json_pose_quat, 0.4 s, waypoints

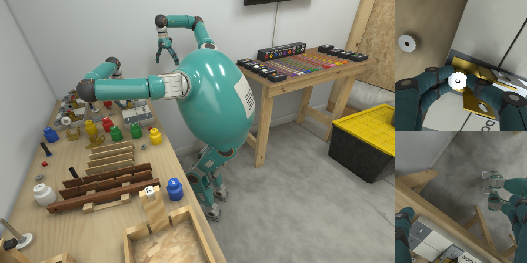R 356 -201 1061, 1 0 -100, -100 1 0, 126, tips 0 -75 146, 12 74 147, -12 74 147. L 465 143 915, 0 0 -100, -43 -90 0, 14, tips 0 14 144, 12 -17 146, -12 -18 146. Base. Camera -387 948 1443, 36 -73 -57, -92 -40 -7
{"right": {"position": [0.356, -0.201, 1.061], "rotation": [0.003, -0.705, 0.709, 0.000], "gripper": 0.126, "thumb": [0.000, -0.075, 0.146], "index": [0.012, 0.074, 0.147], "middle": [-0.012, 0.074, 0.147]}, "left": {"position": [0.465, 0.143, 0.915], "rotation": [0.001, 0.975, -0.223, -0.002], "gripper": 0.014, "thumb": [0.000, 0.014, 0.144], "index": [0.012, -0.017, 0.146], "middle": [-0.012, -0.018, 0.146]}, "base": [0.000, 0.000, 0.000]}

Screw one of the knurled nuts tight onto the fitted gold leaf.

{"right": {"position": [0.355, -0.200, 1.061]}, "left": {"position": [0.465, 0.142, 0.916], "rotation": [0.000, 0.959, -0.285, -0.002], "gripper": 0.000, "thumb": [0.000, -0.013, 0.128], "index": [0.012, 0.005, 0.136], "middle": [-0.012, 0.007, 0.135]}, "base": [0.000, 0.000, 0.001]}
